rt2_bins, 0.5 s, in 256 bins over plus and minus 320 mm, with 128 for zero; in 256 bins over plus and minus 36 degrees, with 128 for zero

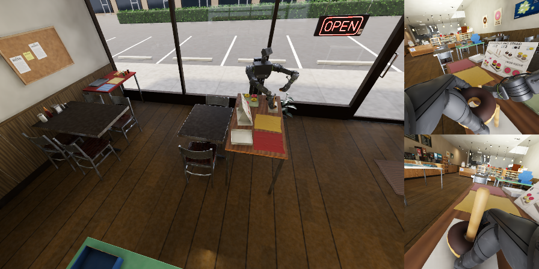R 718 37 52, 27 46 -84, 91 -40 7, 71, tips 13 -2 105, 18 82 105, 3 81 106, -10 77 102, -24 78 91. L 606 153 256, -15 -52 -84, -92 38 -6, 75, tips 12 4 105, 17 -85 106, 4 -81 105, -10 -78 102, -23 -79 90. Base. Camera 2729 -892 1401, -75 -4 -67, 1 100 -6

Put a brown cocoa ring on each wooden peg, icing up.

0 128 128 128 128 128 129 0 128 124 127 128 131 127 128 132 128 128 131 128 128 131 127 128 128 128 128 128 128 66 128 128 128 128 128 128 128 128 128 128 128 128 128 128 128 128 128 128
